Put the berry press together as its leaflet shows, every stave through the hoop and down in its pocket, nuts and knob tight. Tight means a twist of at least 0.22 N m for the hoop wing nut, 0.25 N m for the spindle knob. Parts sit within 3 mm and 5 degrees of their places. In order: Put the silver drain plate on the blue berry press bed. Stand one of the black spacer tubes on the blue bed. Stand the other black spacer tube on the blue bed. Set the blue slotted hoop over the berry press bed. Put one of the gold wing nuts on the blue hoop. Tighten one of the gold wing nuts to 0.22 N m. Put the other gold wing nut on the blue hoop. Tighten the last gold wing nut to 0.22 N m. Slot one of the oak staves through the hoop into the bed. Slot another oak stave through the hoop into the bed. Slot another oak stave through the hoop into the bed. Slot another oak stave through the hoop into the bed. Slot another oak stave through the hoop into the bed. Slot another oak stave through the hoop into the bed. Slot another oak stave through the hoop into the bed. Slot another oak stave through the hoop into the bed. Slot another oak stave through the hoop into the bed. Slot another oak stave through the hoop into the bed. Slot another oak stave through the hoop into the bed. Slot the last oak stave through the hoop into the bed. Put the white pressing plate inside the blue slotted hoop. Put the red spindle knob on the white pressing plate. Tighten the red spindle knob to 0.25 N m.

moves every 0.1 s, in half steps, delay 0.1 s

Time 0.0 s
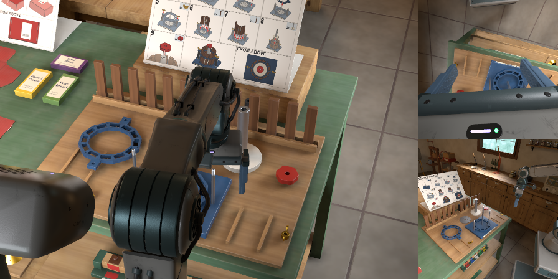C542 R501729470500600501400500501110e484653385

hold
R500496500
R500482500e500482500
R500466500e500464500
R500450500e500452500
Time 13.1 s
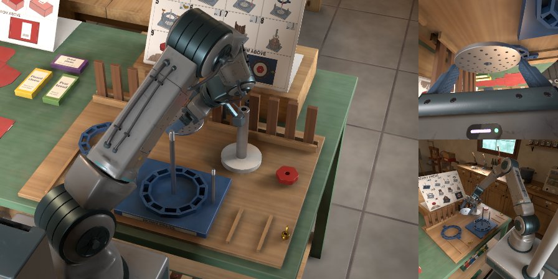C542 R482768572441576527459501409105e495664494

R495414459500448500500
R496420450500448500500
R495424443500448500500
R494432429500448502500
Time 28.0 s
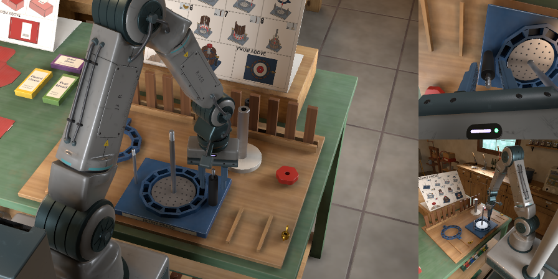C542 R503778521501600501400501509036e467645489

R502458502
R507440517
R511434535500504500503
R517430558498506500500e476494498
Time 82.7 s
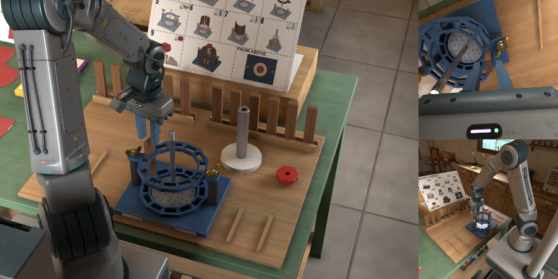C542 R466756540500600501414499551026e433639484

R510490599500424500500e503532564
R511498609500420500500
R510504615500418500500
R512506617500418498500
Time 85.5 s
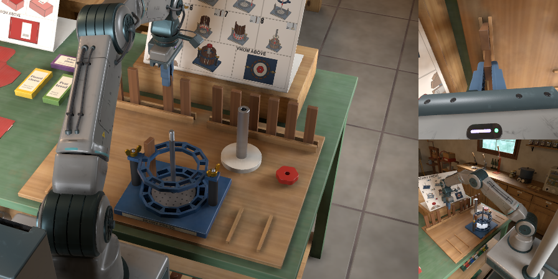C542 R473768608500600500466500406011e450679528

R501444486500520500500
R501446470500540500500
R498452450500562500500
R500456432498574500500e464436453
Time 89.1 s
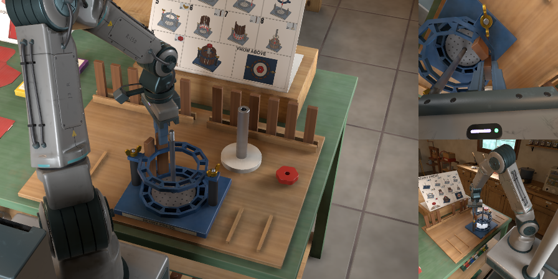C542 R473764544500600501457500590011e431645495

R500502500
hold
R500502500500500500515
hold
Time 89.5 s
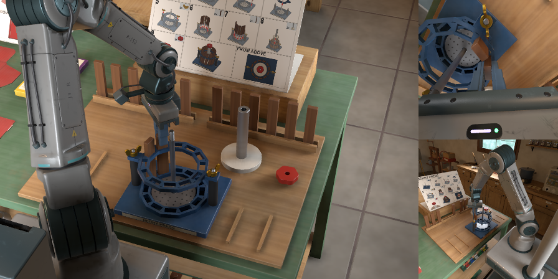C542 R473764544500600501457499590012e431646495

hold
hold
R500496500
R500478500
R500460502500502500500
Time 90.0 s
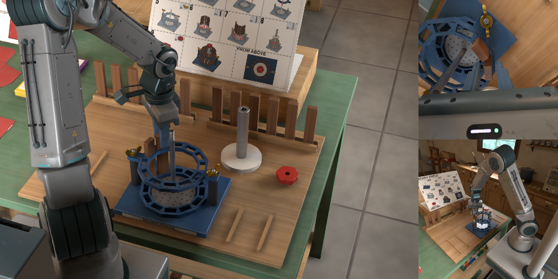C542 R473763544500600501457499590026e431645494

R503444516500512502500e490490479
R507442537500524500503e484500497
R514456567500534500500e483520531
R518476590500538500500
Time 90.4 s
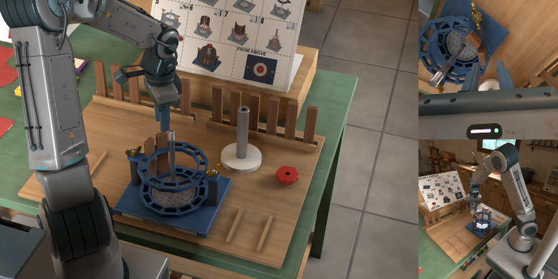C542 R474753549500600501467499594029e429644491

R521494604500538500500
R519504606500536500500
R521510604500534500500
R523514602500534500503
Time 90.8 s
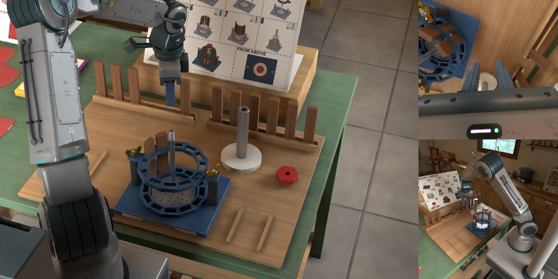C542 R478752569500600500493500600029e427653505

R521516604502532500500
R519518602502532500500
R520520598502532500500
R520524592500532500500e531584561
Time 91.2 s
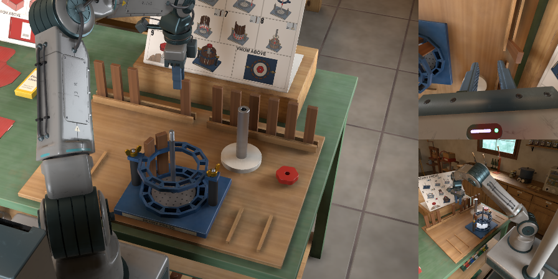C542 R482755590500600500516500599032e431668521

R516526572502526500500e528572549
R510526549502520500500
R506514525
R503504508502504500500
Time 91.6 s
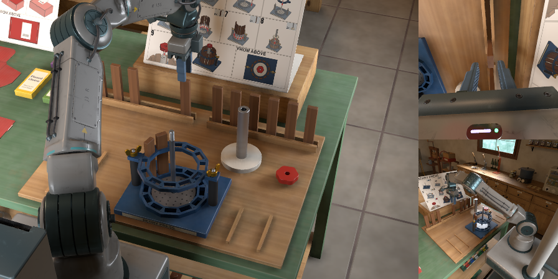C542 R485760603500600500533500594032e437683531

hold
hold
hold
R500518500
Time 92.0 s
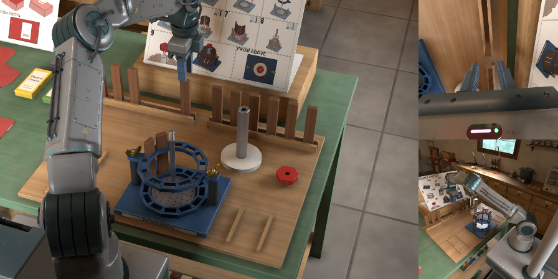C542 R485760604500600501533499594032e438684531

R500534500
R500544500
R500540500
R500528500
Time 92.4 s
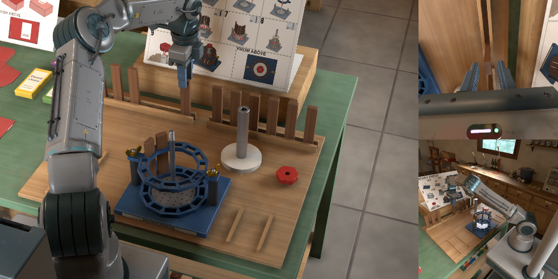C542 R485768604500600501533499594032e438687533

R500512500
R500502500
R500500498500500500468
R500500500
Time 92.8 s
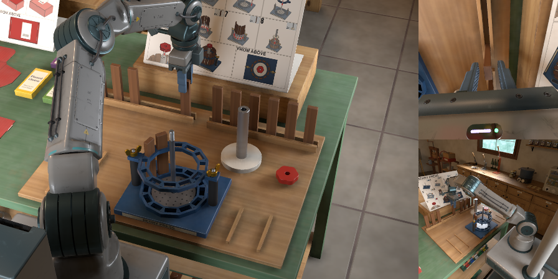C542 R485769604500600501533499594020e438687533

hold
hold
R500496500
R500478500
R500458496
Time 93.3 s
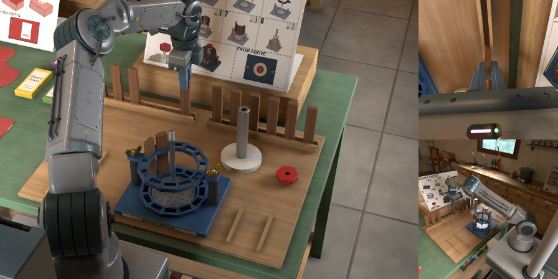C542 R485768604500600501533499594011e438687533

R499444484500498500500
R499442468500494500500
R495442441498490500500
R495444417498490500500e464424449
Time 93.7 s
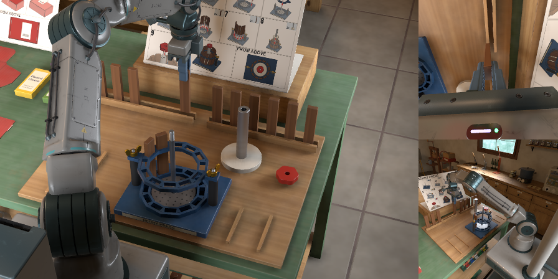C542 R485758600500600501531499595011e436681530

R494448405500490500500e463420439
R494452401500488500500
R494456401498488500500
R494456399498488500500
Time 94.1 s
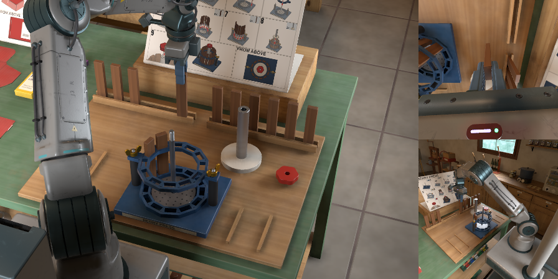C542 R483747578500600501522499598011e429661514

R494458399498488500500
R494460399498488500500
R494464399498488500500e495442413
R496468405498488500500e499448414
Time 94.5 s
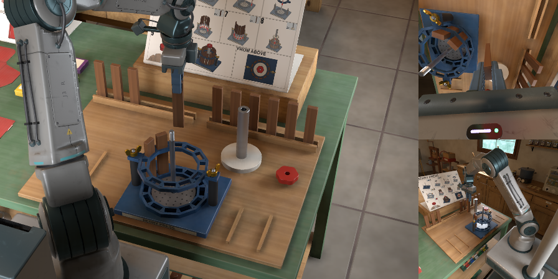C542 R482740560500600501515499599011e428650501

R496482423500490500500e504460430
R499494446500492500500
R498502472
R499502490498498500500
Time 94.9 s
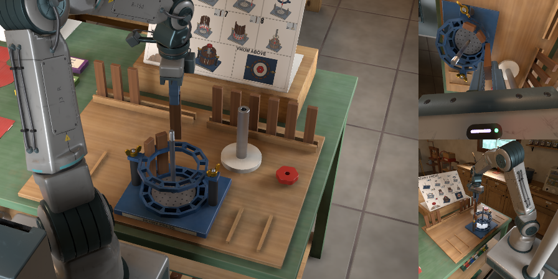C542 R481737546500600501508499600011e429641485

hold
hold
hold
R502510498
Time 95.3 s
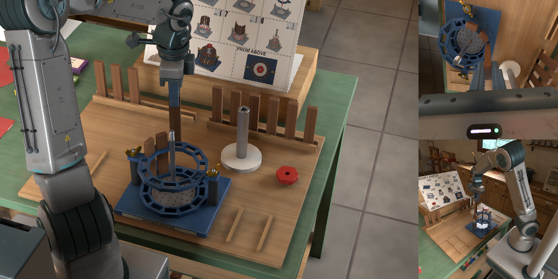C542 R481737546500600500508500600011e429641486

R502522498502500502500
R502526498
R502526498
R500532498
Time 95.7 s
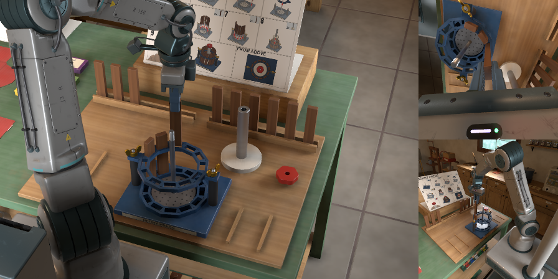C542 R482742545499600501508499600011e429642488

R500544500
R498564502
R500578500
R500572500
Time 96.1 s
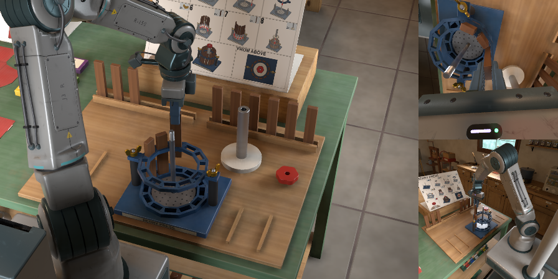C542 R481754545499600501508499600011e429646495

R500556500
R500540500
R500534500
R500520500
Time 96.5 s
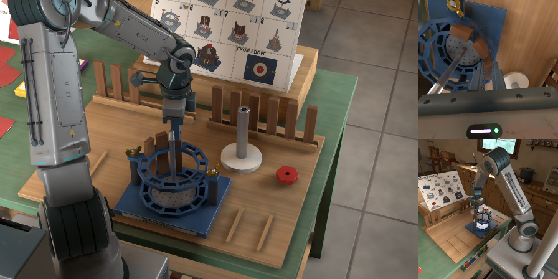C542 R481764546499600501508499600011e430649501

hold
hold
R500500500500500500515
hold
hold
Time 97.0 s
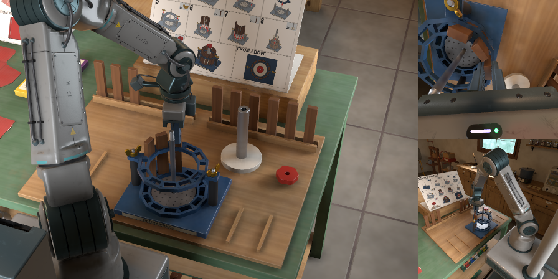C542 R481765546499600501508499600013e431650501

hold
R502488500
R502466500
R505446510500502500500
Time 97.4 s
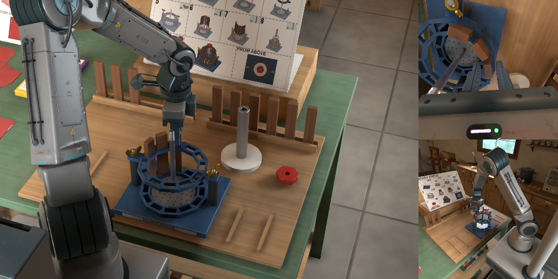C542 R482763546499600501508499600026e431649501

R513438531500508500503e491496493
R529448561500512500500e496518526
R541472586500514500500
R550492599500514500500
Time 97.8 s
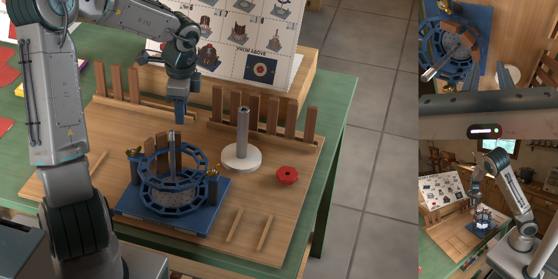C542 R487752556499600501515499599029e430651503

R549506605500514500500
R551512605500514498500
R549518605500514498503
R550522601500512500500
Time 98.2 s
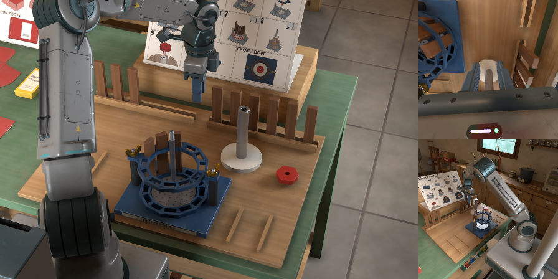C542 R497753577500600500525500597032e437665519

R548524598500512500500
R541528586502512500500
R531530565502510500500e541568538
R519524538502506500500e522548524
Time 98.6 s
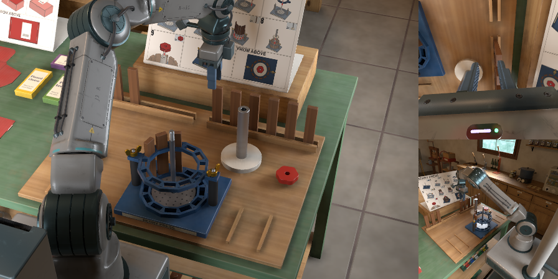C542 R505759594500600500532500595032e448681530

Re507522511
R502502504
hold
hold
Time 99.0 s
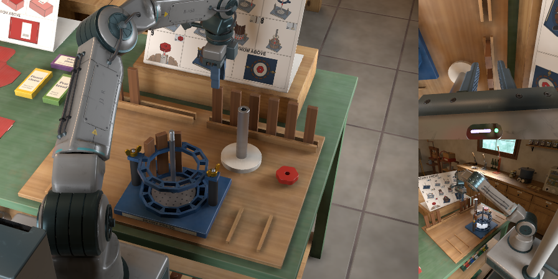C542 R506760596500600500533500594032e449684531

R500518502
R500534502
R502546500
R502542500
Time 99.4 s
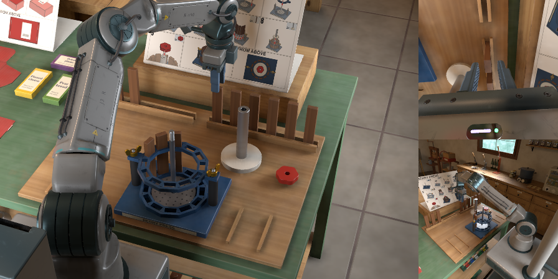C542 R506766597500600500533500594032e450687532

R500526500
R500512500
hold
hold
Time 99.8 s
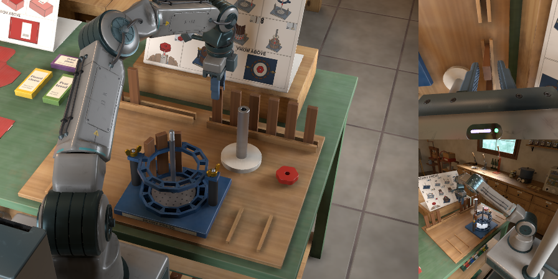C542 R506770597500600500533500594032e450688533

R500498500500500500468
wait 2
R500500500
R500498500
R500480500
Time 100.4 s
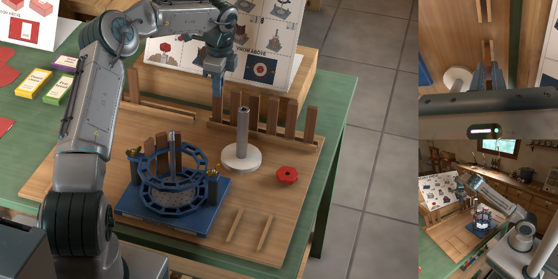C542 R506769597500600500533500594011e450688533

R500460498
R497444488500502500500
R490440471500506500500
R482442446500510500500
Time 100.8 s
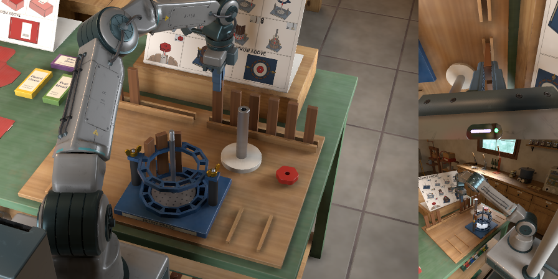C542 R506761595500600500534500594011e448682530

R476444424500512500500
R471448411500512500500
R472452407498512500500e449428443
R472456407498510500500e451434442
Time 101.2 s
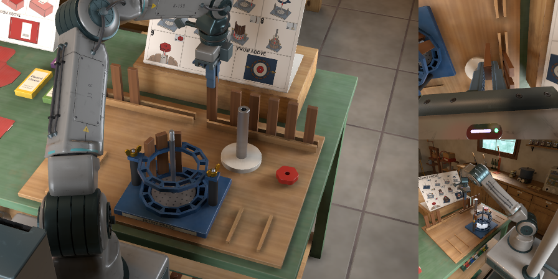C542 R502752582500600501541499591011e441669522

R472456407498510500500
R472456405498512500500
R470458405498512500500
R472464407498512500500
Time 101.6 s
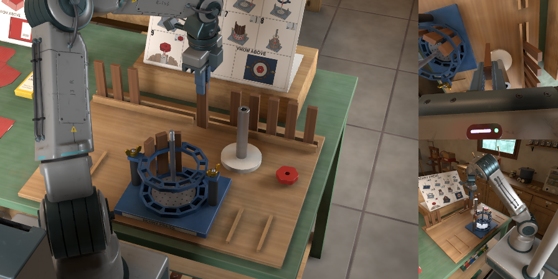C542 R495742561500600501549499587011e431652505

R473470413498512500500
R478482430498512500500
R484494448498508500500
R492502473500504500500
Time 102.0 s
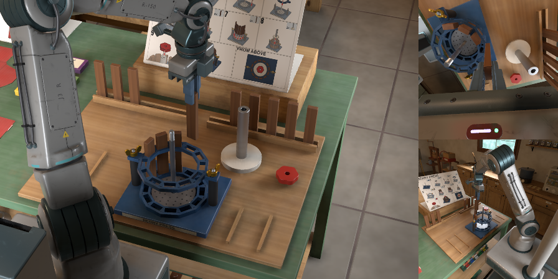C542 R490737546500600501555499584011e428645493

R499502492500502500500
R500500500
hold
R500502500
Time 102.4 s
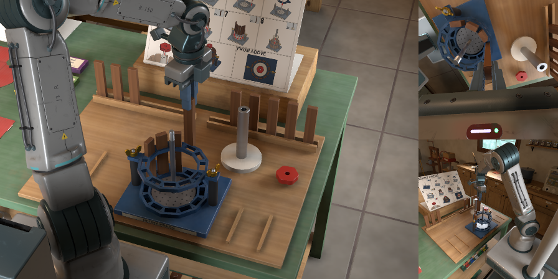C542 R489737543501600500557499582011e427644491

R502510498502500502500e497506508
R502522496e501508512
R502526498
R500526500
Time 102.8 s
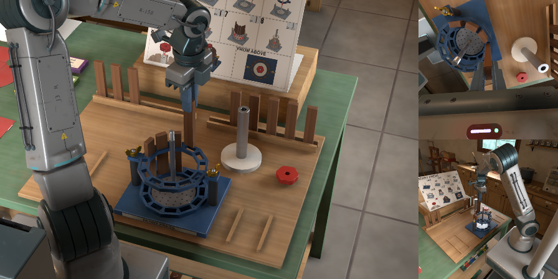C542 R490740542499600501557499582011e427645492

R500532500
R500544500
R500564500
R500576500
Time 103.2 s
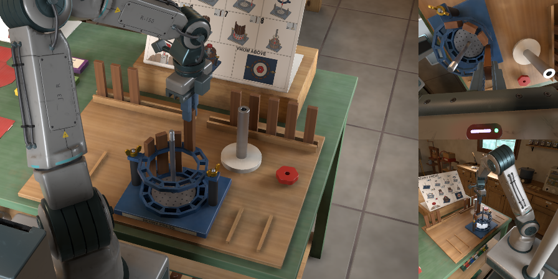C542 R490748543500600501557499582011e428647497

R500572500
R500556500
R500542498
R500532500
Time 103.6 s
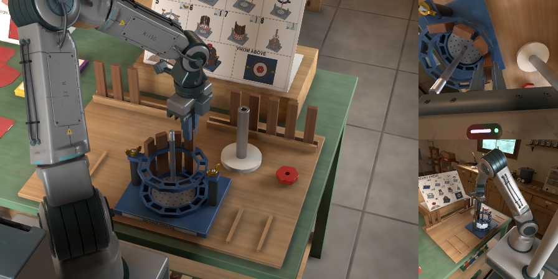C542 R490761543500600501557499582011e430652504

R500520500
hold
hold
R500500500500500500515
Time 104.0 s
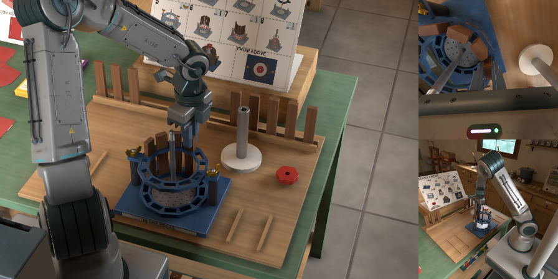C542 R490765543500600501557499582011e430653505

hold
hold
hold
R500496500
R500480500
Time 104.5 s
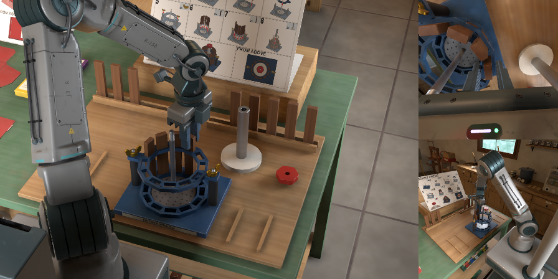C542 R490765543500600501557499582026e430653505

R500458500
R503436506500496500500e490482473
R510426519500492500503e494484477
R524434544500488500500e506500502
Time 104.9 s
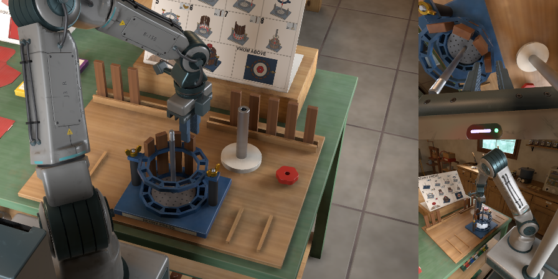C542 R490757543500600501556499583026e429650501

R538450567498486500500
R549478586498486500500
R552500593500488500500
R552518593500488500500
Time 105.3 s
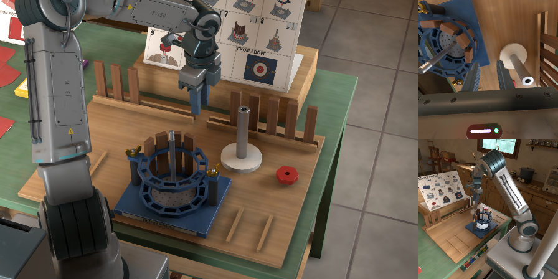C542 R497747555500600500548500588029e432653506

R553524591500488500503
R553530591500490500500
R553532591502490500500
R551536587502490500500
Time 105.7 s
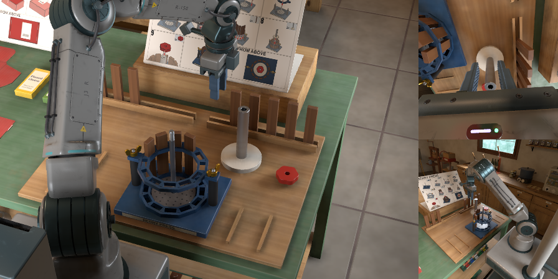C542 R507751574500600499541501591032e443666520

R545538580502490500500e558580547
R535536563502492498500
R525532542502494498500
R512520521
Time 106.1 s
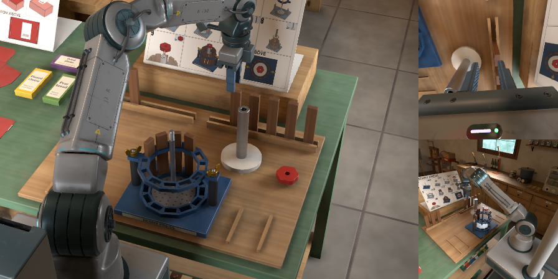C542 R517759591500600499534500594032e456684530

hold
hold
hold
R500516502
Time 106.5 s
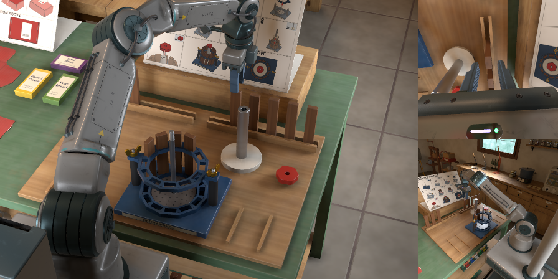C542 R518760592500600500534500594032e457685531

R500534502
R500546500
R502540500
R502526500
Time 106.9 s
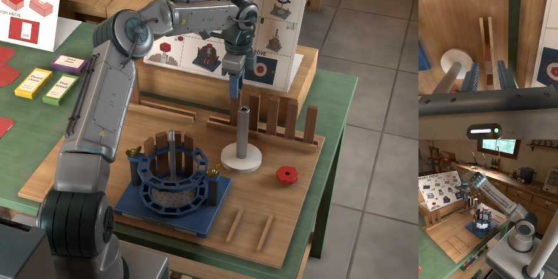C542 R518767593500600500534500594032e457688532

R500512500500500500468
hold
hold
hold
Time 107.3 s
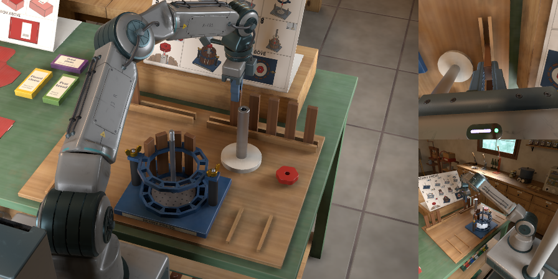C542 R518770593500600500534500594011e458689532

R500496500
R500478500
R500456498500496500500
R495442486500480500500
R488440471500460500500
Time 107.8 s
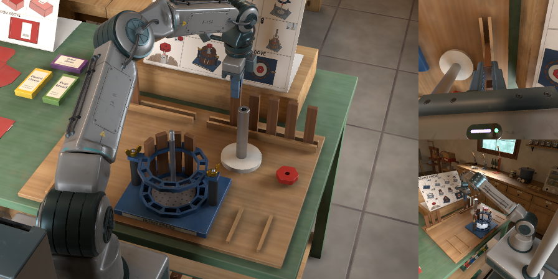C542 R518765593500600500533500594011e457687531

R482438456500440500500
R476438446500428500500e471426457
R475440438500422500500
R474444434498420500500
